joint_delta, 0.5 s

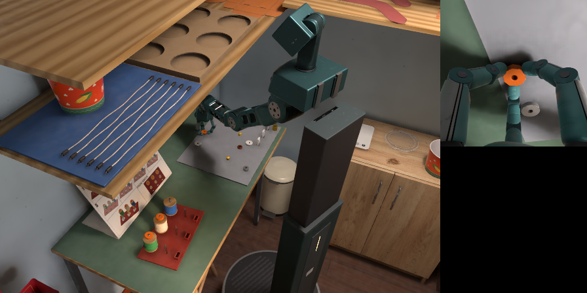R joints 7 43 40 -13 -44 -160, 658 -88 905, 1 0 -100, -93 36 -1, 25, tips 0 -19 152, 19 11 151, -18 11 152. Torso joints 793. Base. Camera -610 916 2223, 56 -50 -66, -66 -75 1

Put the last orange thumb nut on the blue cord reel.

R465409724521370468485t500515493i481490489m520488488 B500500500
